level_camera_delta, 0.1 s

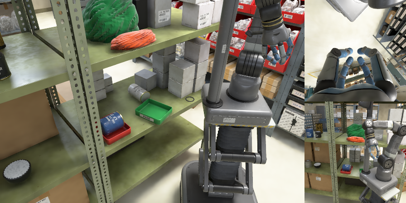R 442 335 738, 43 90 -3, 90 -43 -3, 20, tips 0 -17 123, 16 0 123, 0 17 123, -16 0 123. Camera 861, 0 57 82, 100 0 0

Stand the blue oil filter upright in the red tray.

R500521500500500500501t500500500i500500500m500500500r500500500
